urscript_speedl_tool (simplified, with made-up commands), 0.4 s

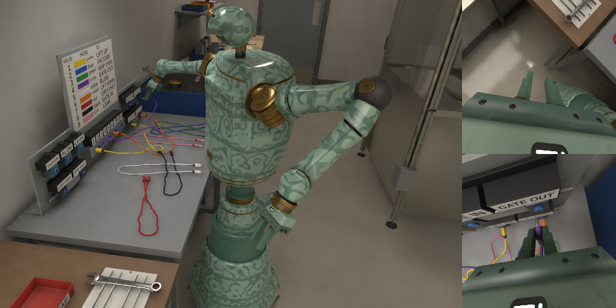R -439 663 1862, -49 87 7, 13 0 99, 16. L 108 673 742, -45 87 -20, -40 0 91, 25. Base. Camera 827, 2 47 88, 100 -5 0

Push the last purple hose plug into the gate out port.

right: speedl(in_tool([0.019, 0.018, 0.000, 0.00, 0.00, 0.00]), a=5)
right: rq_move(254)
left: speedl(in_tool([0.000, 0.000, 0.000, 0.00, 0.00, 0.00]), a=5)
left: rq_move(197)
set_base([0.000, 0.000, 0.000])
